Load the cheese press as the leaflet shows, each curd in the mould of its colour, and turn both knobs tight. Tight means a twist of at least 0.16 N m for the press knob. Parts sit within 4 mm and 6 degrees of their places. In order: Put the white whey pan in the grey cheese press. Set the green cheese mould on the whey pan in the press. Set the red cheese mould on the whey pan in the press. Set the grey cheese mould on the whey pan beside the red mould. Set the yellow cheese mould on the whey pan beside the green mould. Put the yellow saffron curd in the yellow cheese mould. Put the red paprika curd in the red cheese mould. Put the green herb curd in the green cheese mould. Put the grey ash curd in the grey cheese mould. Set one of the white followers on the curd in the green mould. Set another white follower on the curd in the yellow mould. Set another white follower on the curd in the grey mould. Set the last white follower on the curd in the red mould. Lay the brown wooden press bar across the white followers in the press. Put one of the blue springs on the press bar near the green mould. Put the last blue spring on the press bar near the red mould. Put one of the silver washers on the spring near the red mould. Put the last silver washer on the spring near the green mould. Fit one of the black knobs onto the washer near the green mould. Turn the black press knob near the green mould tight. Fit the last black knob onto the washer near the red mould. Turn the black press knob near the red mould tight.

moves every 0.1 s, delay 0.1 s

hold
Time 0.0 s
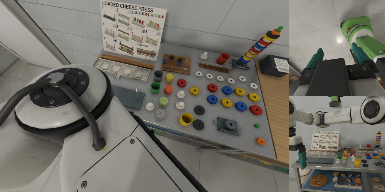C564 R444582188500600500595500468094e477536262 E519564

Re500505499
Re500513498
Re499514496
hold
hold
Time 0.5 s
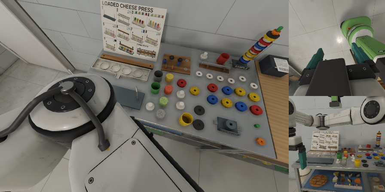C564 R444582188500600500595500468094e477541261 E519564

hold
B502498502
B507494508
B513489516
B519484523
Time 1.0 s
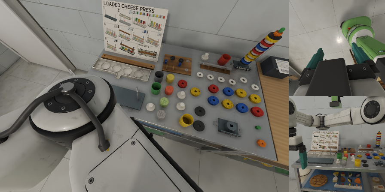C564 R444581190500600500595500468094e477540263 E519564

B524480530
B529476536
B534473542
B538470546
B541467550
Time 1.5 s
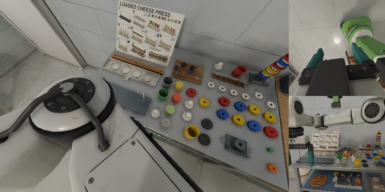C563 R451580189500600500595500470094e484539262 E519564

B543465552
B544464553
B544465554
B544466554
B542466551
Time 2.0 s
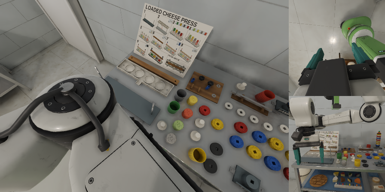C564 R450580189500600500596500472094e480539264 E519564

B539468548
B536470544
B533474540
B528477534
B522481527
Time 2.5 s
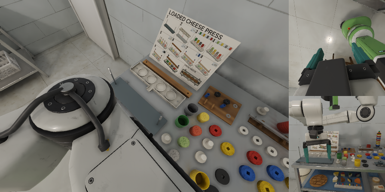C564 R445582186500600500595500470094e477541260 E519564

B516486520
B510491513
B505496506
hold
hold
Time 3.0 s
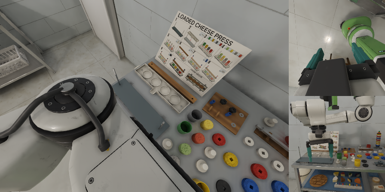C564 R445580189500600500595500468094e478539263 E519564

hold
E499500
E484502
E456505
E422509
E395512
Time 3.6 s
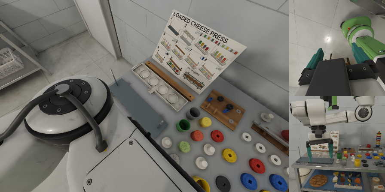C564 R446580187500600500596500472094e477539262 E515564

E381514
E385514
E406511
E440507
hold
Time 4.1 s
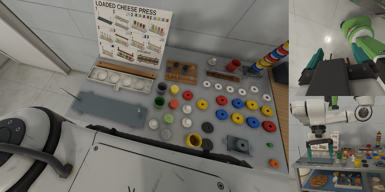C568 R481580165500600500596500527094e467539245 E482568

hold
hold
hold
hold
hold
R498501509500501500500e500491513
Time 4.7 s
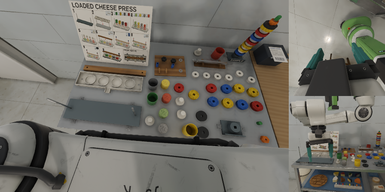C568 R490579166500600500591500541094e464538242 E476569

R495503520500502500460e502486525
R491506535500503500460e507489542
R488508546500504500460e513486554
R486509553500505500500e519489563
R486509555500505500500
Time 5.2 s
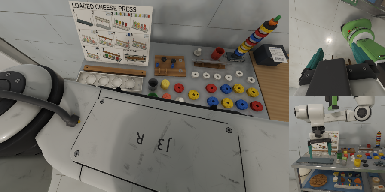C568 R486582182500600500593500536089e467533258 E476569

R486509555500505500462
R486509555501505500500
R486509554501505500500
R486509554500505500500
R486509555500505500500e545506545
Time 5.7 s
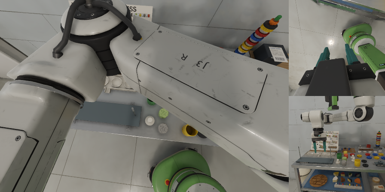C568 R478586210500600500596500527048e484532290 E476569

R486509555500505500500
R486509555501505500500
R486509555501505500500
R485509555500505500500
R485509555500506500500
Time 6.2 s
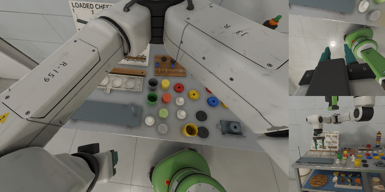C568 R470592242500600500598500518046e512534313 E476569

R486509555501506500500e537504517
R486509554501505500500
R486509554500505500500
R485509555500505500500
R486509555500505500500
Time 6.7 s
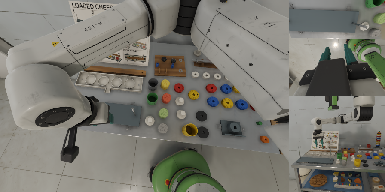C568 R463597268500600500600500509046e526536319 E476569

R486509554501505501500
R486509554501505501500
R485509555500505500500
R485509555500505500500e503506500
R486510554501505500500
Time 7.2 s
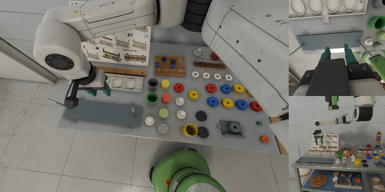C568 R455602297500600499600500500046e534536321 E476569

R486511553501505500500
R486512552501505501500
R487516549500505501500
R488519544500504501500
R491520530501503500500
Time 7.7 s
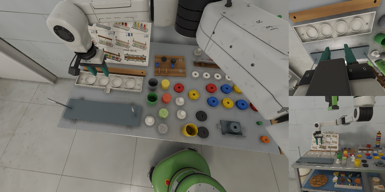C568 R449609324500600499600500491046e531539320 E476569

R495518516
R498511505
R499505501
hold
hold
